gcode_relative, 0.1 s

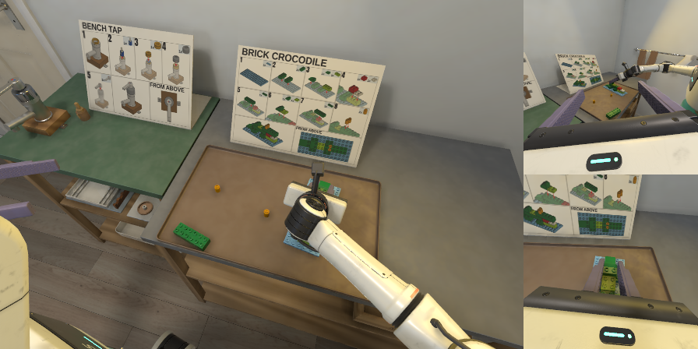R 655 -133 71, 77 2 -64, 3 -100 0, 31. L 287 336 265, 66 -75 -7, -71 -65 28, 128. Base. Camera 206 -178 692, 54 27 -80, 44 -90 -1

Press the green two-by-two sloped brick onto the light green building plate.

T1 G91 G1 X-0.1 Y0.1 Z-1.5 A0.0 B0.2 C0.0 S0.2
